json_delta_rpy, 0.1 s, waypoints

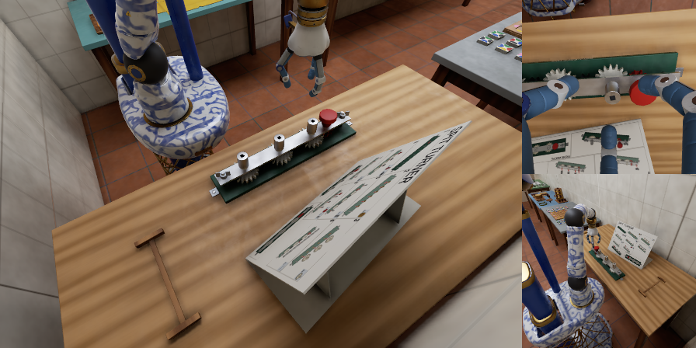R 345 323 1028, 0 0 -100, 56 83 0, 65, tips 0 -41 146, 35 20 147, -35 20 147. Base. Camera 773 -45 1423, -51 26 -82, 52 85 -5

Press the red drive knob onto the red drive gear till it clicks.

{"done": true}
